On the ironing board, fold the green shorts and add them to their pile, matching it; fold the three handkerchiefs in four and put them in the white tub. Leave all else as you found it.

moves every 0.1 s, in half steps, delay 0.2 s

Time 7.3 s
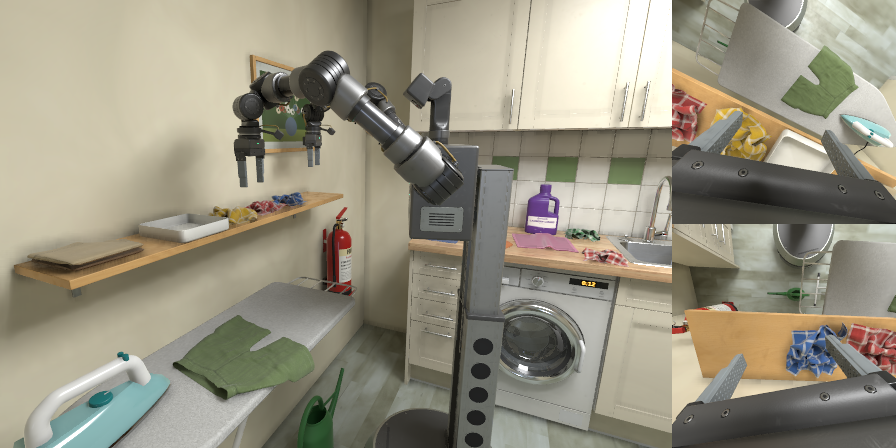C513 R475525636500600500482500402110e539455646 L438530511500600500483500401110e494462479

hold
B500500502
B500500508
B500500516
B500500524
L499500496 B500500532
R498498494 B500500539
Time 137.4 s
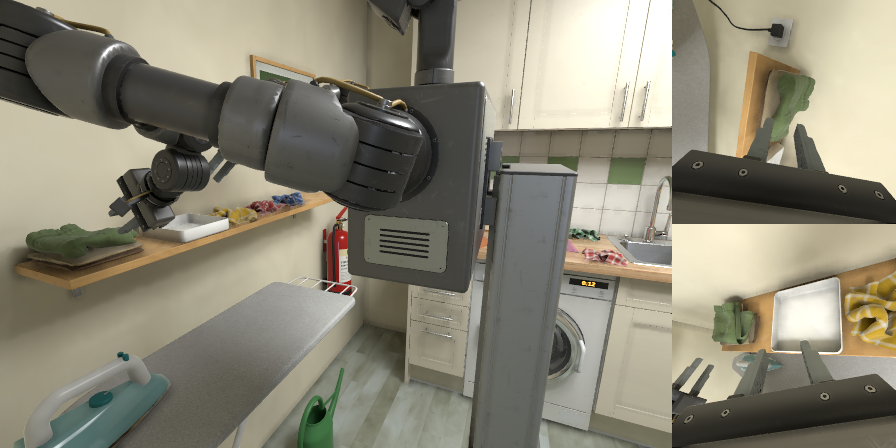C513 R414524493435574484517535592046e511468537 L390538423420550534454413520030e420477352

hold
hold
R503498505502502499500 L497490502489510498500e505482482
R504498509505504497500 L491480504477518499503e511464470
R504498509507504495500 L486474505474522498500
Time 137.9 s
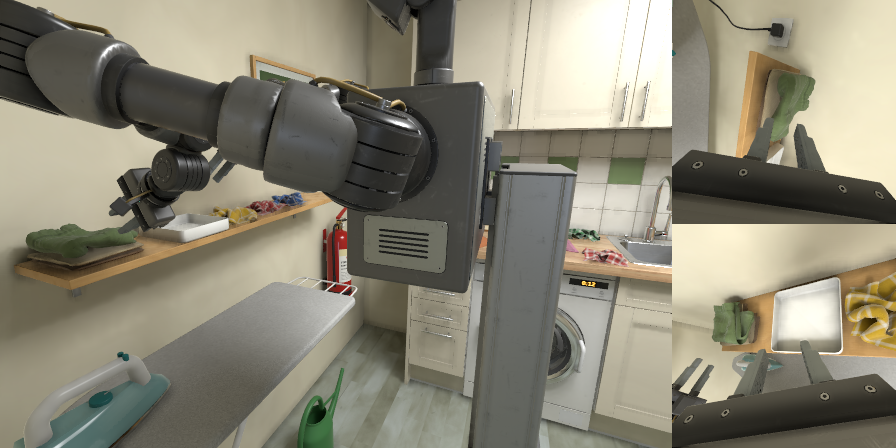C513 R413524494435575485518534592046e511468537 L390538424421551535454414524030e420476350

R504498509507504495500 L489476505474522498504
R503496510507504495500 L489476505474520498500
R504498512505506494500 L489478508474520498500
R505498514505506494500 L490480510473522497500
R506498515507504495500 L491480509474522498503
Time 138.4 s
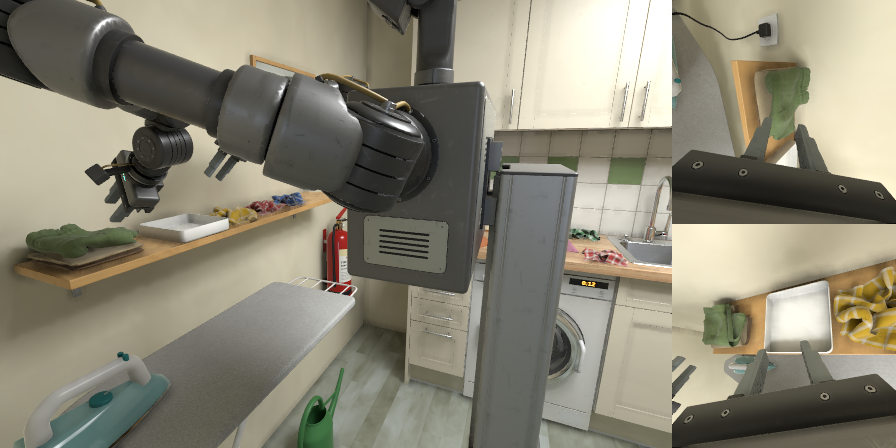C513 R414523497438578492523528593046e510465534 L386532425429561535460424552034e422470345

R506498513507504495500 L492482506474520498500
R506498513507506495500 L492482506473520500500
R504498512504506495500 L492484506473520500500
R505498514504504495500 L493484507474520498503
R505498514507504495500 L493488507474520498500
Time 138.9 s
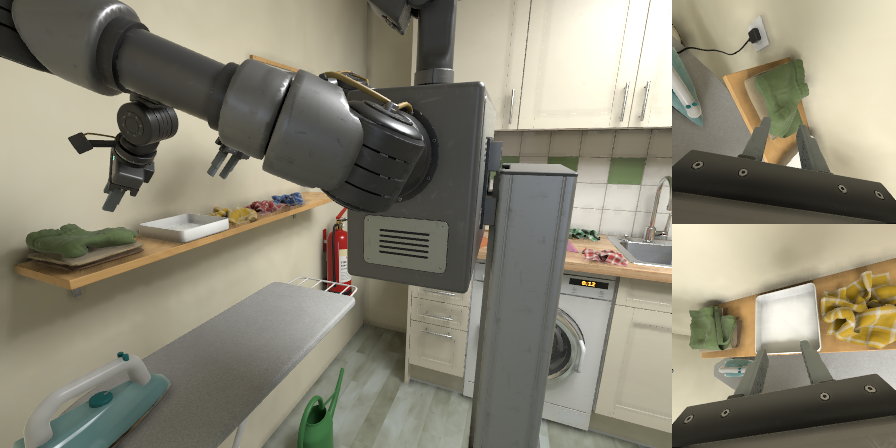C513 R416523500442581499529522593046e509462532 L384527427437571532472441575037e424466346

R505498514507504495500 L493488507474522498500
R505498514507506495500 L493488505477522499500
R506498513507506495500 L493488505480522502500e508482511
R506498513507504495500 L495490506482524503500e507484510
R506498515505504497500 L496490505482524503503
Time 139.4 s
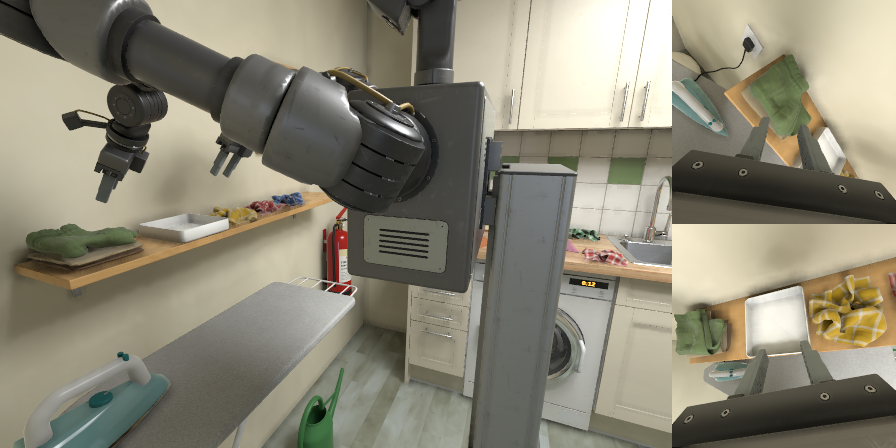C513 R417522504445583506534515593046e508460530 L382524429443578527488460591040e426461351

R506498515504504495500 L496492505482524503500
R506498515505504494500 L496492508481524501500
R506498515507504495500 L497492510481524501500
R506498515507504495500 L496492508482524503500
R506498515505504497500 L497492507482526503500
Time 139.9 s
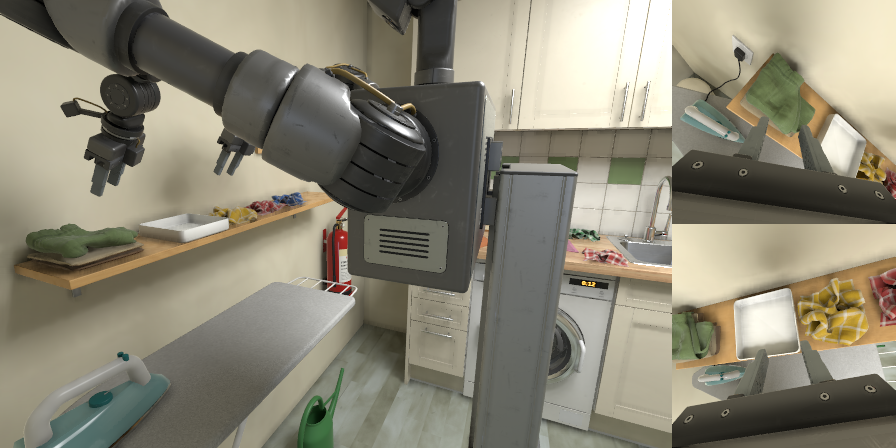C513 R418522508449585512538509592046e508458528 L381522431449582526510476596043e428459354

R506496515505504497500 L497492507482524503500
R507498517507504495500e500486490 L497494507481524501500
R507498517507504495500 L499496508481524501503
R508498514505504497500 L499498508482524503500
R506498515505504497500 L497498507484522502500
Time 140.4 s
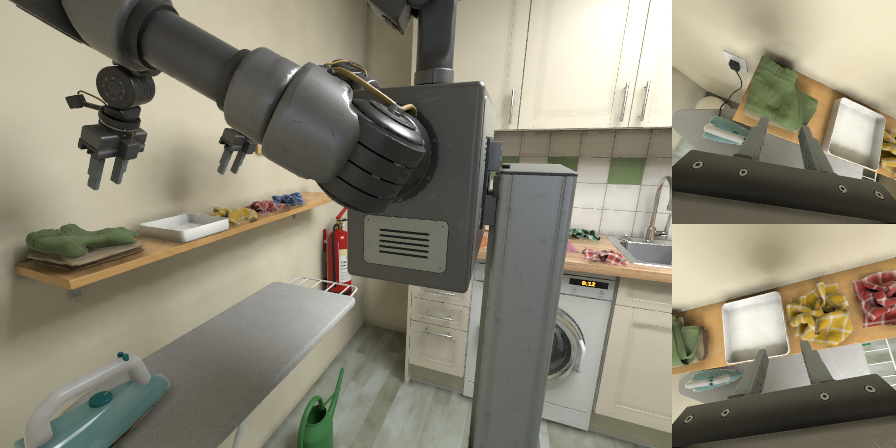C513 R420521513453586519541503591046e507456525 L380520433453585523533493594043e429456359

L501498504490514500500
R502500503
hold
hold
hold
hold
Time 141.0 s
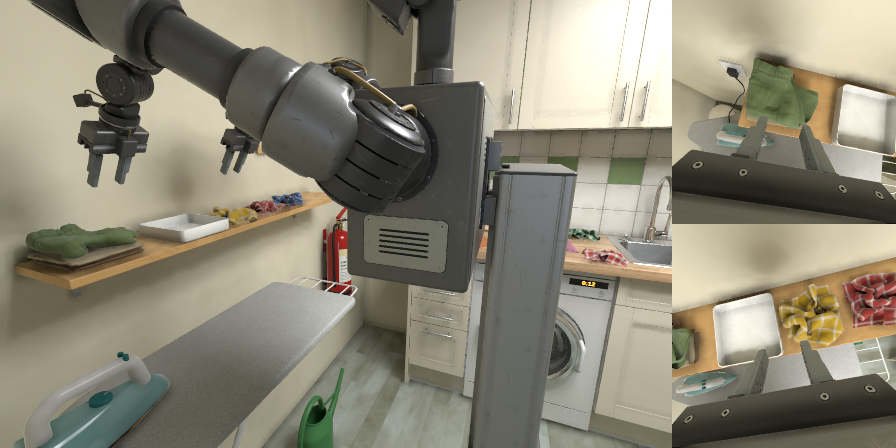C513 R421521515455587521543500590046e507455525 L380520434455587521543500590046e430455362

hold
hold
L499502498
L498502497
hold
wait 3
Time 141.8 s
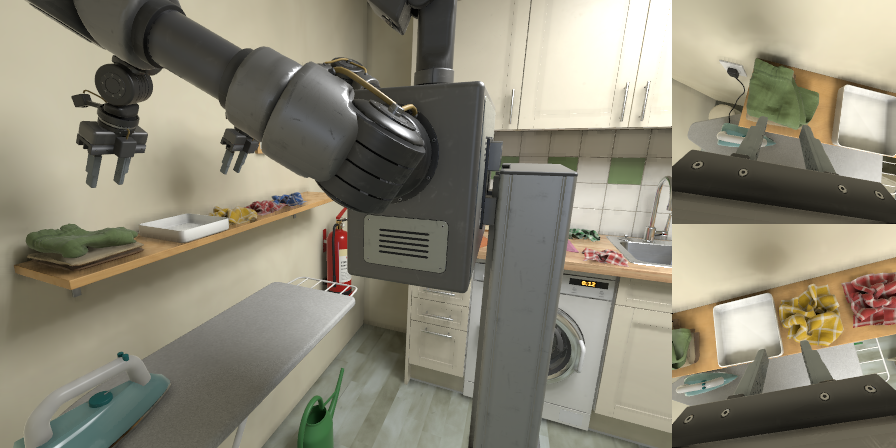C513 R421521515455587521543500590046e507455525 L379520433455587521543500590046e430456361

B499500496
B499500490
B500500483
B501500476
R502494506 L502494506 B500500468
B500500461
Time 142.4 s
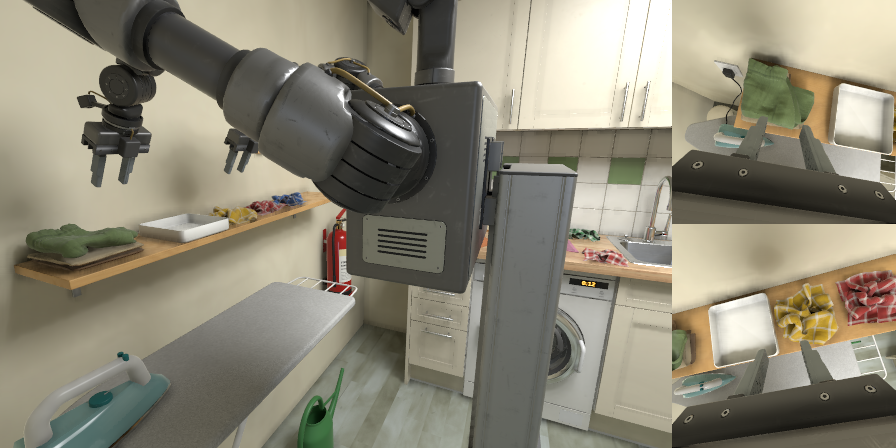C513 R425521519455586523546500589046e513455527 L381520439456587523546500589046e428456367

R505498504500502500500 B500500456
B500500451
B500500446
L502500499 B500500440
L501500502 B500500434
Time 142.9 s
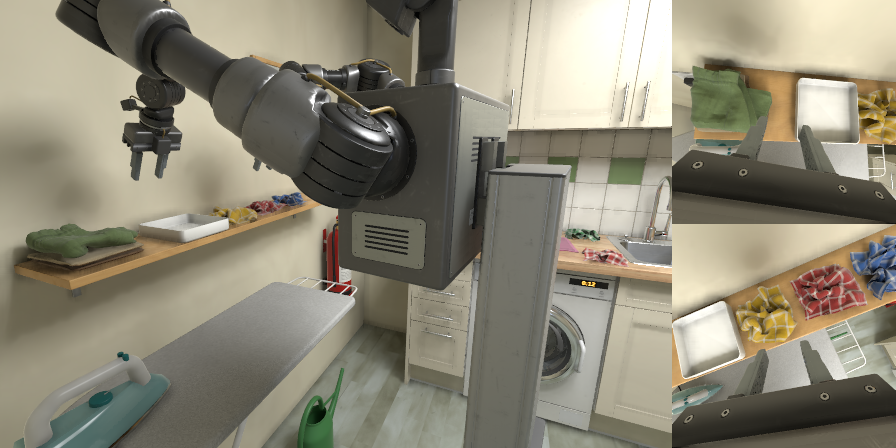C513 R446521539460587530561500580046e536455532 L389519468460587530560500580046e424455390

R502500503 B500500431
B500500427
L503498500501502502500 B500500423
L504498499 B500500422
L503498498500500500500 B500500419
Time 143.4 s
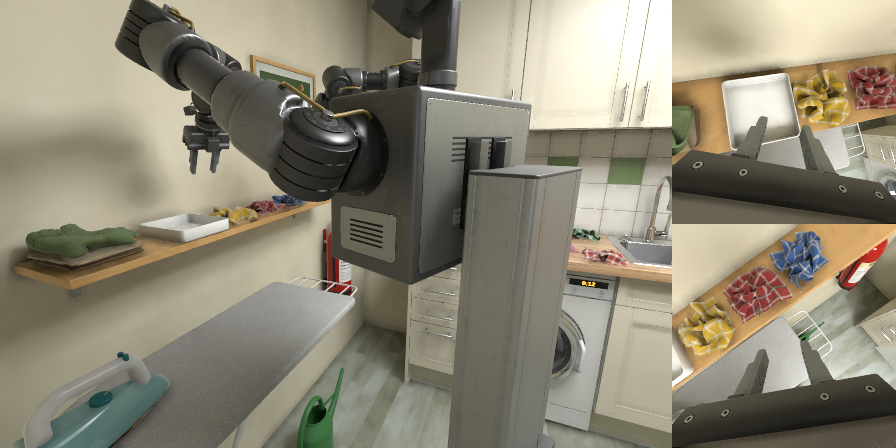C513 R486521563469587540579500561046e571455532 L412519509469587539579500562046e426455425

B500500418
B500500417
B500500418
B500500418
B500500418
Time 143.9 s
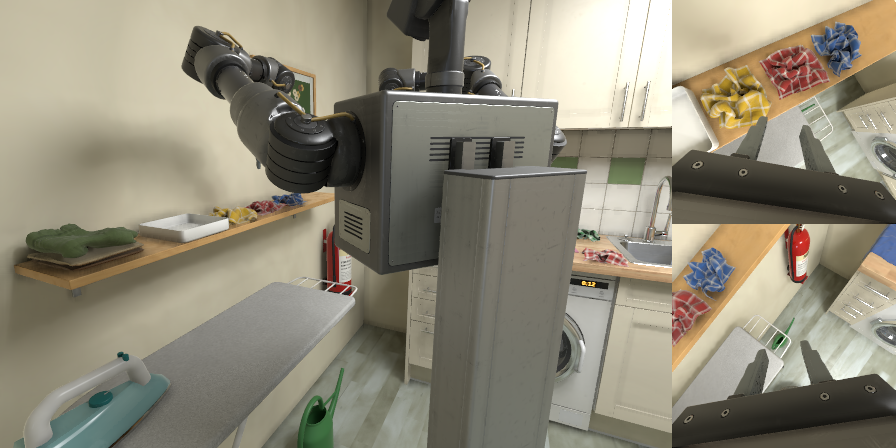C513 R539521576483587547594500534046e611455521 L453519548483587547594500534046e440455464

B500500419
B500500423
B500500424
B500500428
L497500500 B500500432
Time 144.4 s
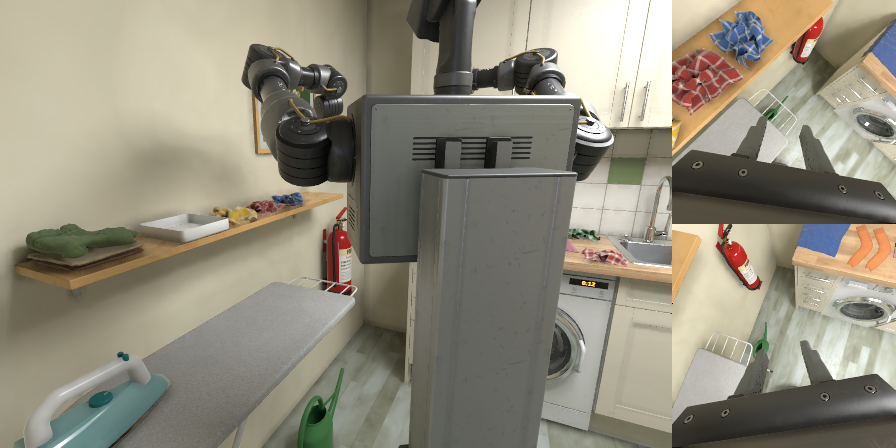C513 R593521573498587550600500504046e644455498 L502519572498587550600500504046e464455495

B500500437
L496500498 B500500440
B500500447
B500500453
L497498500 B500500459
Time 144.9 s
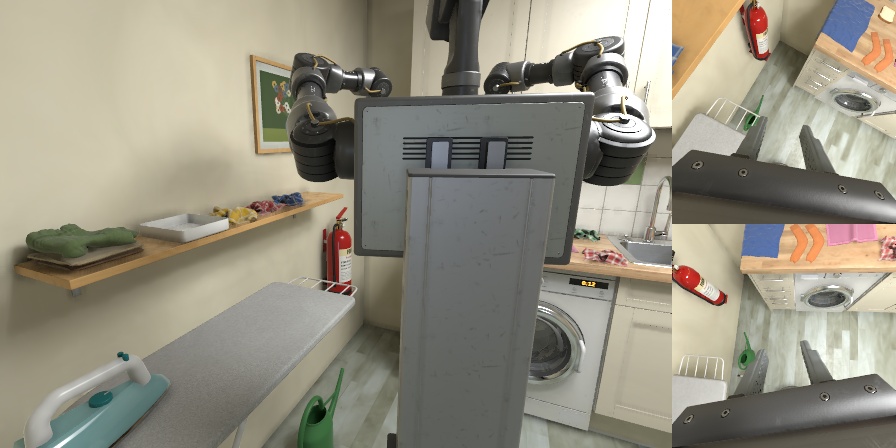C513 R634521558510587549598500479046e665455474 L545519579510587549598500479046e489455514

R496500501 B500500465
L496500501 B500500472
B500500478
L496500501 B500500485
R496504501 L496504501 B500500492
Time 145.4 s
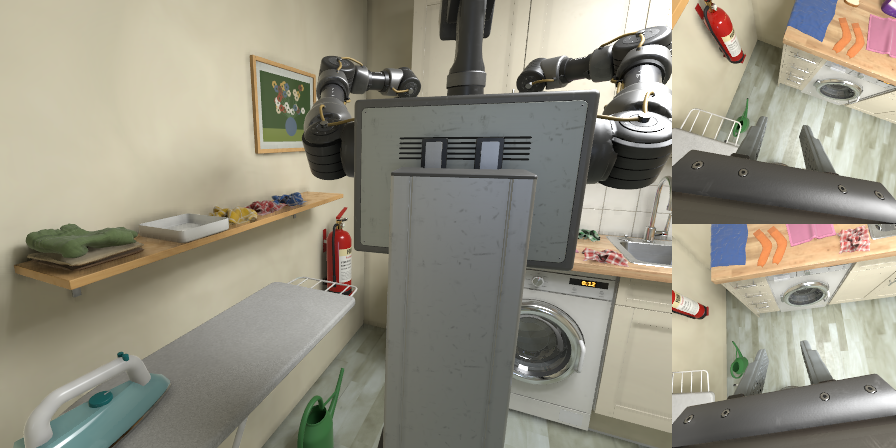C513 R654521546517587547594500466046e673455460 L569519579517587547594500466046e503455522

B502500498
B507500500
L498502501 B515500501
R502502506 B523500501
B531500500
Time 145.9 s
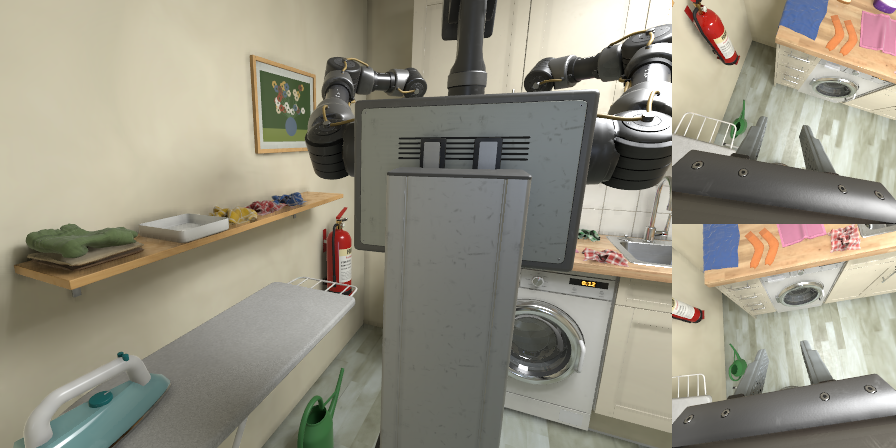C513 R657521545518586547593500464046e675455461 L573519580518586547593500464046e505456526

B538500500
B545500500
B550500500
R500500503500498500500 B554500499
B557500500
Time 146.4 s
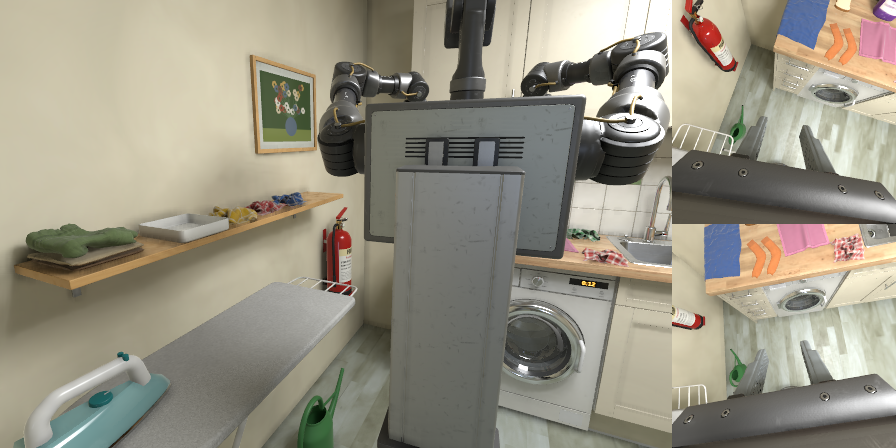C513 R664521564518586547593500464046e682455482 L580520599518587547593500464046e513456546

R500500500500500500500 B561500500
B562500500
B563500499
B564500499
B563500500
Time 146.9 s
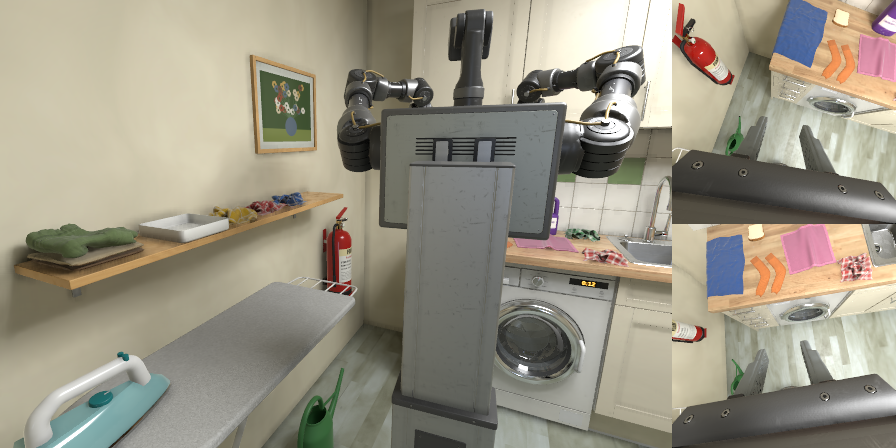C513 R676521595518586547593500464046e694455513 L592520630518587547593500464046e525456577

B560500500
B555500500
B551500499
B546500500
B540500500
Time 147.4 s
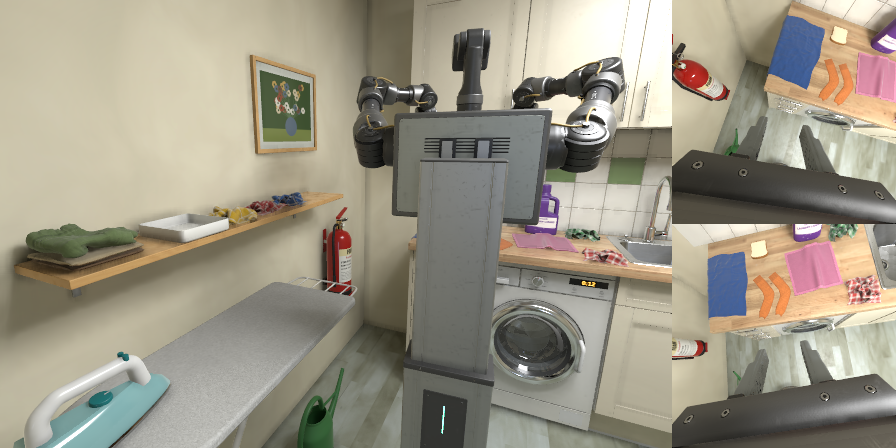C513 R688521626518587547593500464046e705455543 L604520661518587546593500464046e536456607

B533500500
B526500500
B518500500
B511500500
hold
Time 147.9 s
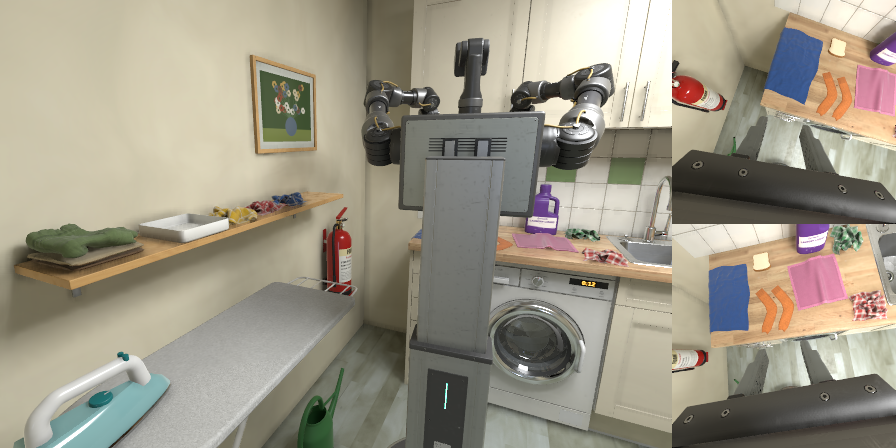C513 R694522644518587547593500464046e711455559 L611520679518587546593500464046e542456623

B500500505
B499500512
R499498498 B500500520
R498496504 L495496503 B500500527
B500500534
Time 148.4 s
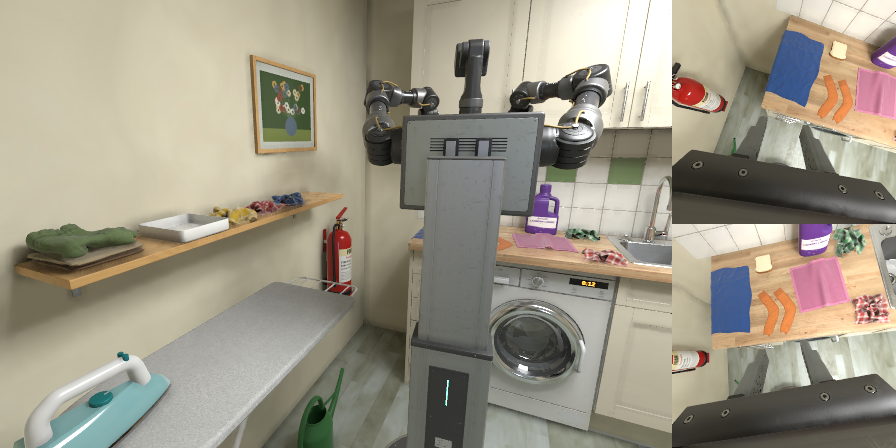C513 R692521646517586547594500466046e710455563 L607520680517587547594500466046e539456622

R495498503 B500500540
B500500546
R496498498 B500500552
L498498497 B500500557
B500500562
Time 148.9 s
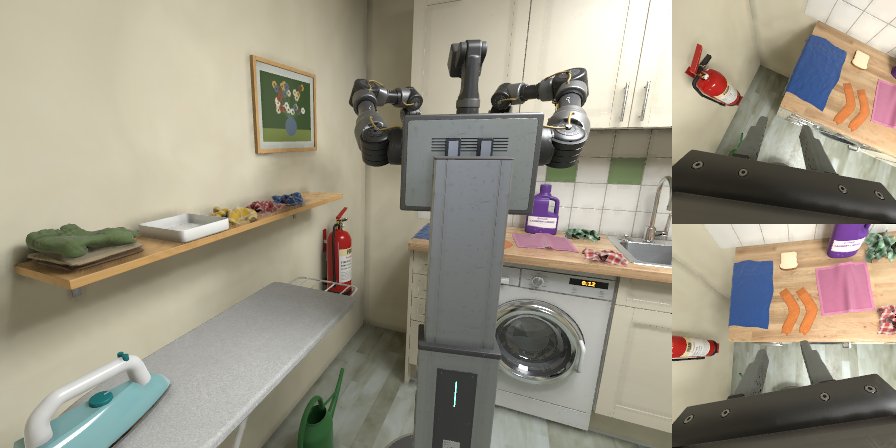C513 R669521661510587549598500481046e698455581 L580519681510587549598500480046e520455612

L496500501 B500500567
L497500500500498500500 B500500571
B500500574
R498498497 L498498497 B500500577
B500500579
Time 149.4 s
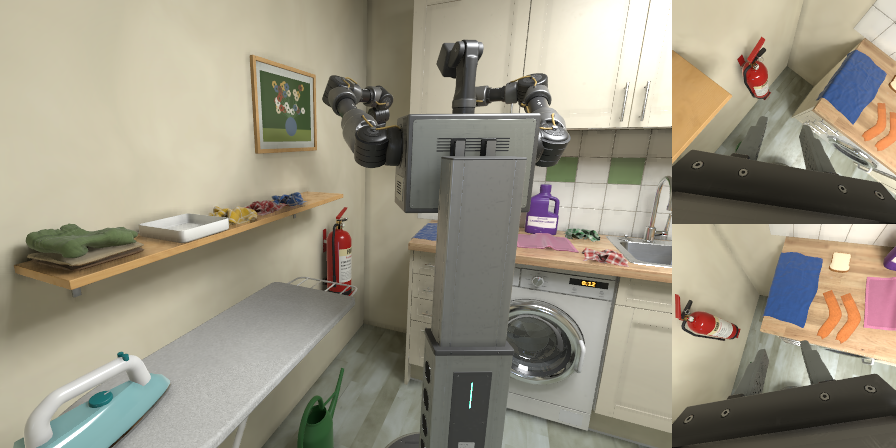C513 R627521675497587550600500506046e674455606 L536520672497587550600500506046e494455590

B500500581
R499498498 B500500582
B500500584
B500500584
B500500582
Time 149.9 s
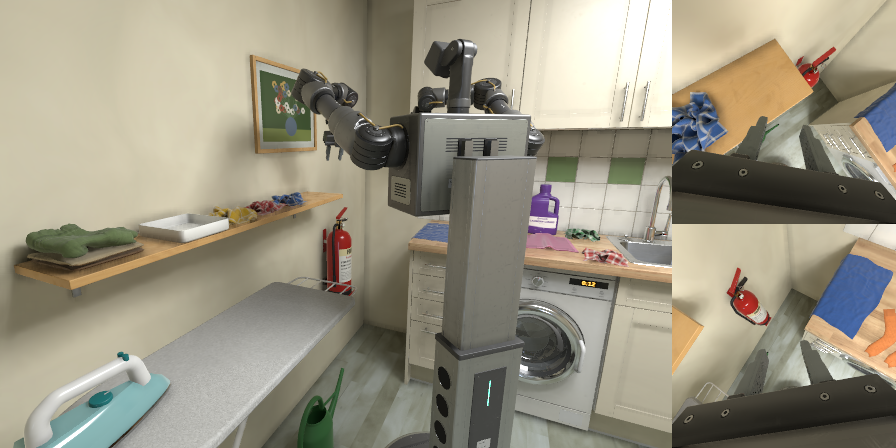C513 R573521677482587547593500536046e638455626 L487519646482587547593500537046e472455555

B500500581
B500500579
B500500576
B500500574
B500500569
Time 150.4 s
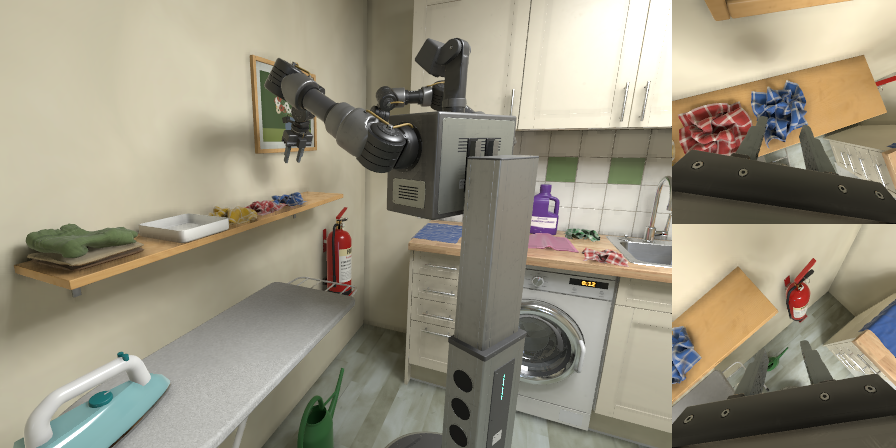C513 R520520663469587539578500563046e599455634 L448519607469587539577500563046e462455516

L503500500 B500500565
B500500559
R504500502 B500500556
B500500550
L502498503 B500500544
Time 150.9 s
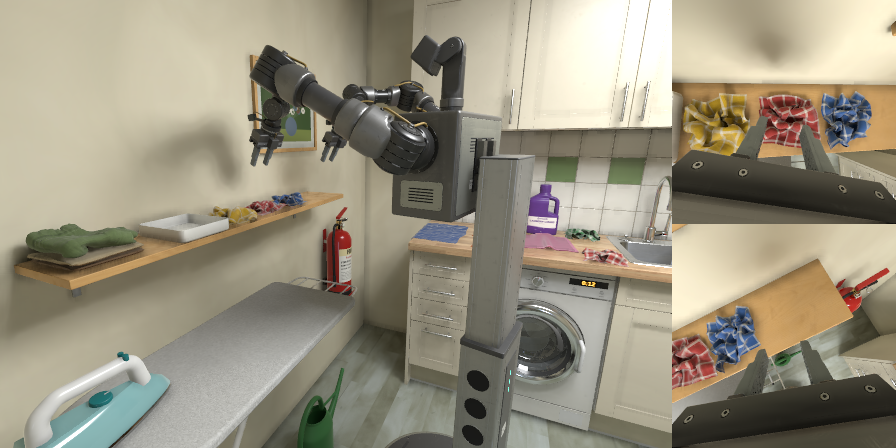C513 R483520639460587530560500580046e567455632 L426519568460587530559500581046e463455485

B500500537
B500500530
R504500502 B500500523
B500500516
R503504505 L503504505500502500500 B500500509
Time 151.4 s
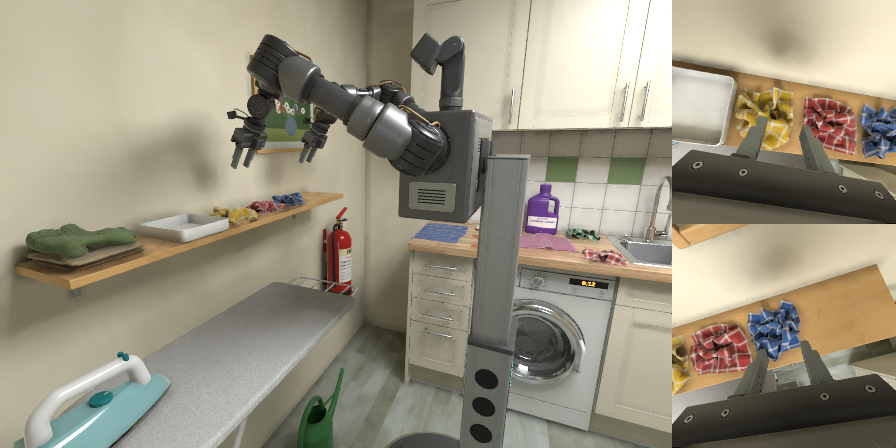C513 R464521622456587524547500588046e550455628 L419519543456587524547500588046e466455468

hold
hold
hold
hold
hold
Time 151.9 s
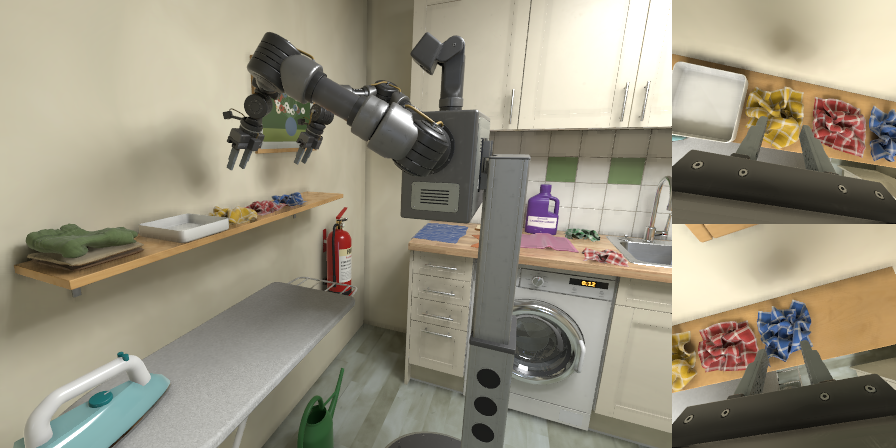C513 R462521620455586523545500589046e548455627 L418520540456587523546500589046e467456466

R497510485497500495497 L514518517496500491497
R494526475494500492500 L528538536493500483500
R492536471491500491500 L530552545492498479500
R492538471490498490500 L528552546491498477496
R492536471490498490500 L527552542491498477500
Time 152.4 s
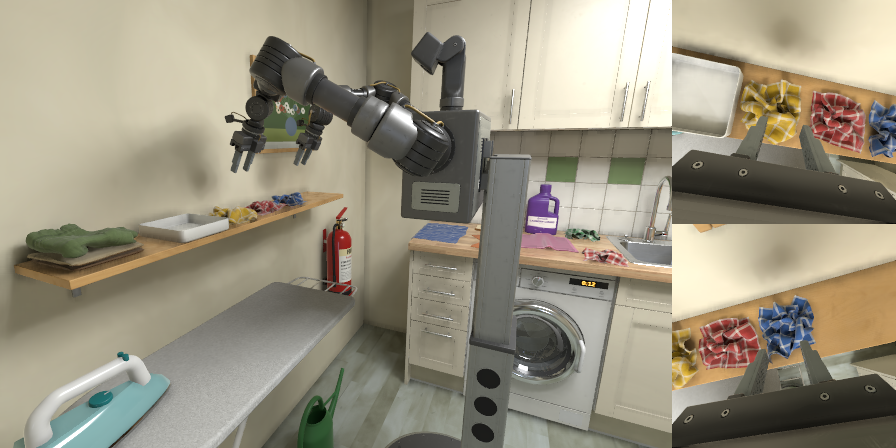C513 R461524616459589520545501589043e545457625 L422525544463591520545499589043e467459475

R494534467493500490500 L528550536492500479500
R496532466493500490500 L528546532493500483500
R496530463493500490497 L526546530494500487500
R496530466494502492500 L525548532494500487500e518522553
R495530469496502491500 L523546533494500487500e521520554
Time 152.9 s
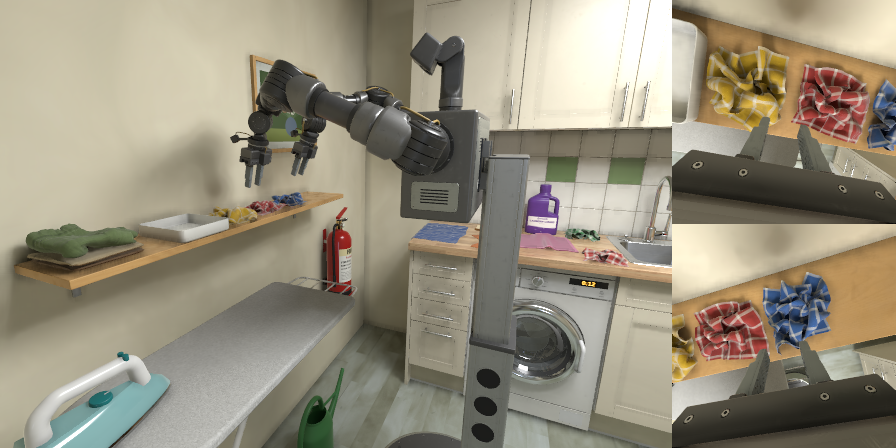C513 R459534608467594513545503589043e537462621 L429539555481597513544497590040e469468492

R496530471496502491500 L521544529494500487500
R496528471494502492500 L518542526495500489500
R496516481497500495500 L510526515498500494500
R499506491
hold
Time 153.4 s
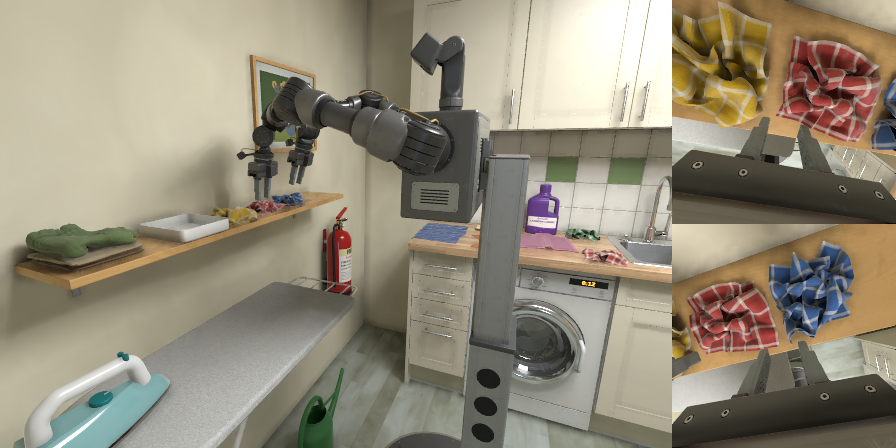C513 R458542600475596509547504588040e531466615 L434551563492599508544497590040e474475505

L502498499500500500500
hold
L501500502
hold
hold
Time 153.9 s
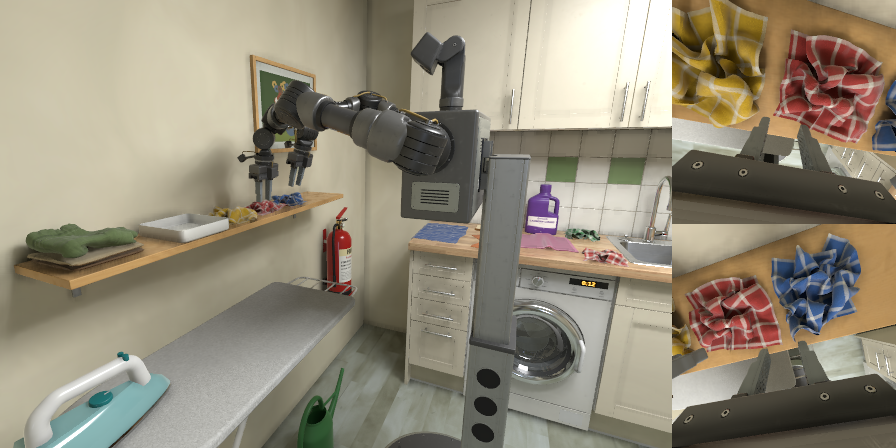C513 R458542599475596509547503588040e531466615 L435551563492599508544496590040e474475505

hold
R499498498 L498498497
hold
L500500500
hold
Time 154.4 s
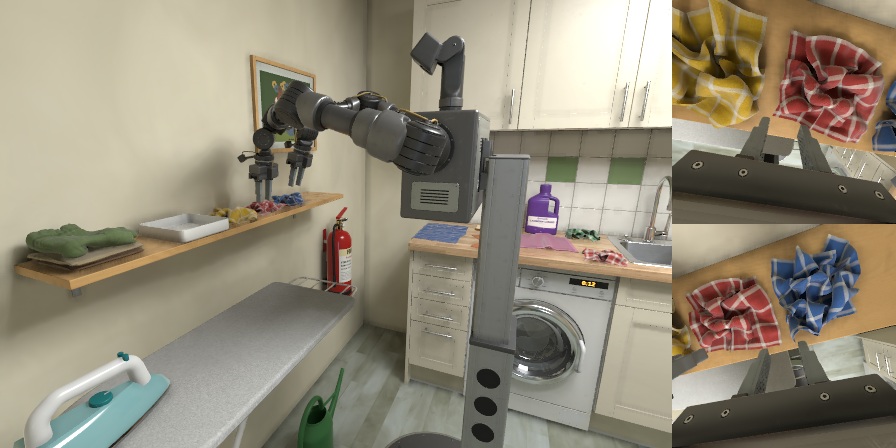C513 R458542599475596509547504588040e531466615 L434551563492599508544496590040e474475505

hold
L503526498497500495500
L505550497494500492500
L503556498493500490500
L502544499494500492500
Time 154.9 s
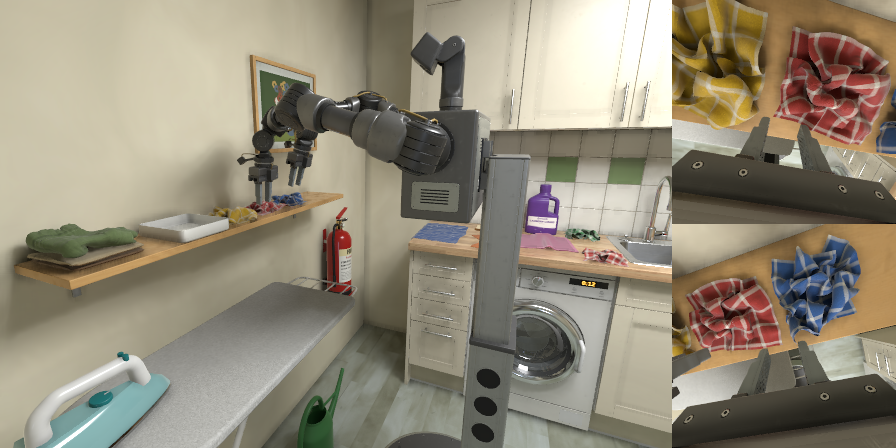C513 R458542599475596509547503588040e531466615 L435556562495600506544497590040e474479508

L501530502497500495500
L502520499
L502514499
L500512497
L500514497
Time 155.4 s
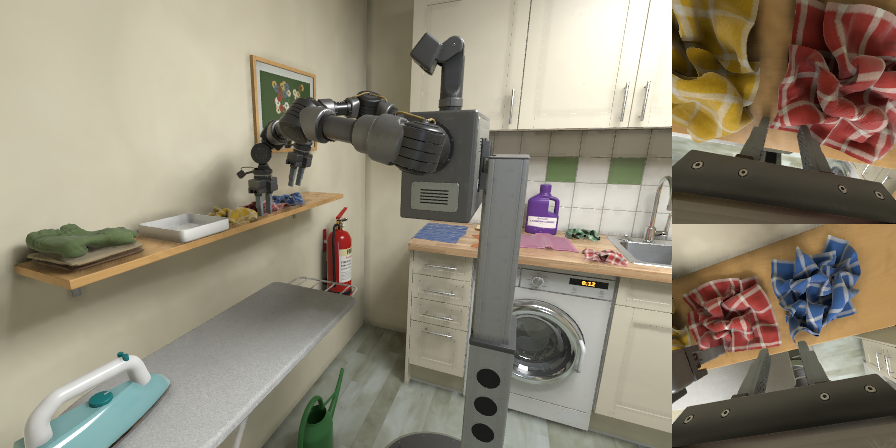C513 R458542599475596509547504588040e531466615 L435564562499600503543498590040e476485512

L500516497
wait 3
L500510497
L502504499500500497493
hold
hold
